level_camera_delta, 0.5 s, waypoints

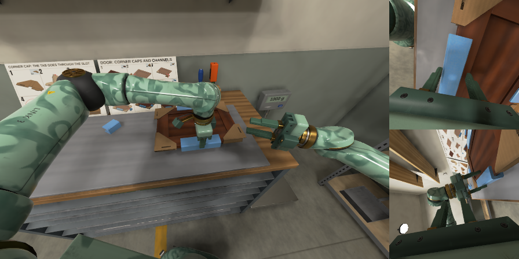R 177 277 290, -95 0 30, 0 100 -1, 30. L 24 395 342, -2 99 14, -14 -14 98, 56. Base. Head 12 45. Camera 494, 0 71 71, 100 0 0

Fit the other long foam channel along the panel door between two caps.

R500500500 L499499506500500499500 E500500
